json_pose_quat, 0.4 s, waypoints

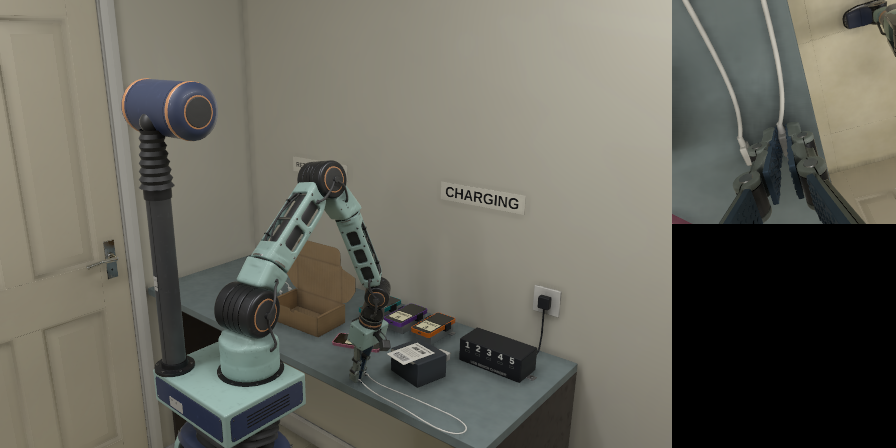R 436 42 24, -1 26 -97, -100 2 1, 7. Base. Camera -721 -988 938, 69 66 -29, 69 -73 -1
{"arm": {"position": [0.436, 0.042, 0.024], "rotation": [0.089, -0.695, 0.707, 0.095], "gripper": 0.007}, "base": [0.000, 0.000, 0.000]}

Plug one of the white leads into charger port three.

{"arm": {"position": [0.436, 0.042, 0.035], "rotation": [0.090, -0.687, 0.715, 0.094], "gripper": 0.000}}
